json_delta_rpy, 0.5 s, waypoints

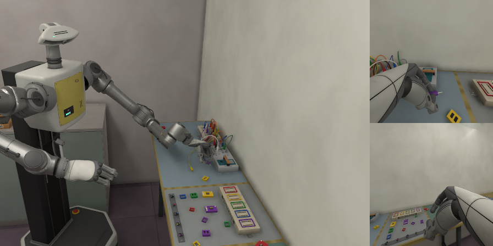R 537 -419 281, 43 60 -67, 90 -22 38, 8, tips 17 33 122, 19 68 124, 7 46 80, -11 44 71. L 794 126 60, 44 -35 -83, -68 -73 -5, 0, tips 18 -39 122, 19 -60 123, 7 -48 67, -11 -47 60. Base. Camera 967 -1196 901, -21 88 -42, 97 25 5

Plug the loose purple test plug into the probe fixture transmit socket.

{"right": {"position": {"x": 0.0, "y": -0.3, "z": -0.5}, "rotation": {"roll": -0.5, "pitch": 0.1, "yaw": 0.3}, "thumb": {"thumb_x": 0.4, "thumb_y": 0.2, "thumb_z": 0.8}, "middle": {"middle_x": 0.0, "middle_y": 0.0, "middle_z": 0.2}, "ring": {"ring_x": 0.0, "ring_y": 0.1, "ring_z": -0.2}}, "left": {"position": {"x": 17.2, "y": 30.1, "z": 67.1}, "rotation": {"roll": 25.2, "pitch": 9.8, "yaw": -11.0}, "thumb": {"thumb_x": 0.1, "thumb_y": -8.4, "thumb_z": -3.4}, "index": {"index_x": 1.6, "index_y": 9.3, "index_z": -4.4}, "middle": {"middle_x": 0.0, "middle_y": 0.0, "middle_z": -0.1}, "ring": {"ring_x": 0.0, "ring_y": -0.1, "ring_z": 0.0}}, "base": {"forward": 0.0, "left": -0.1, "turn_left": -0.1}}
